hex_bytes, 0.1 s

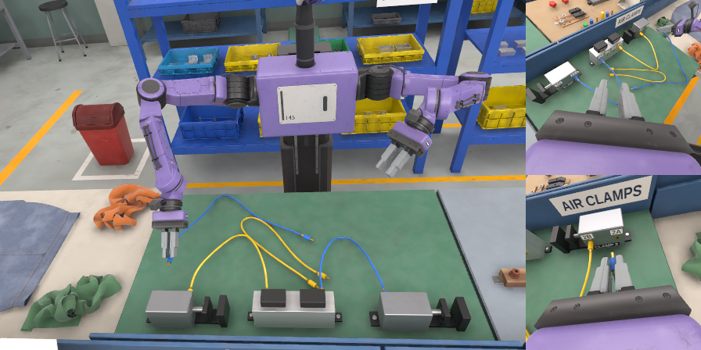R -351 866 701, -3 61 -79, -100 0 3, 12. L 262 663 775, -65 62 -45, -57 0 82, 23. Base. Camera 972, -6 64 76, 100 9 0

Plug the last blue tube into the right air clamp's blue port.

7EF80E8FA800800800FFF800800800800800800C12800800800
